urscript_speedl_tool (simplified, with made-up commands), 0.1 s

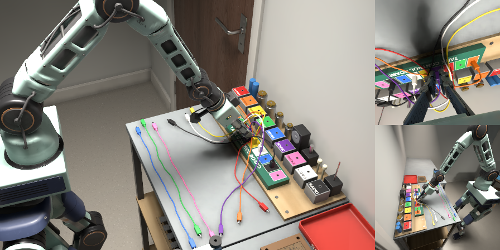R 176 947 1018, 54 81 22, -38 0 92, 11. Base. Camera 1009, 0 67 74, 100 0 0

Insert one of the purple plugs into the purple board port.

speedl(in_tool([0.012, 0.000, 0.014, 0.00, 0.00, 0.00]), a=5)
rq_move(255)
set_base([0.000, 0.000, 0.00])
